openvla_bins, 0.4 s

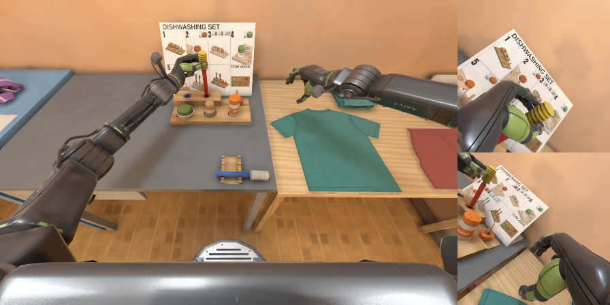R 244 -227 617, -17 20 97, -35 -93 13, 67, tips 15 6 124, 24 88 126, 6 87 125, -10 40 66, -21 39 60. L -105 -355 651, 88 -39 27, 48 71 -51, 25, tips 14 -26 124, 23 -66 126, 6 -66 125, -10 -43 56, -22 -41 51. Base. Head 0 54. Camera 1373, 0 -58 -82

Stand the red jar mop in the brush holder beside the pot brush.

128 128 128 128 128 128 177 128 128 128 128 128 128 128 128 128 128 128 128 128 128 128 128 133 133 129 129 128 28 128 128 128 128 128 128 128 128 128 128 128 128 128 128 128 128 128 128 128 128
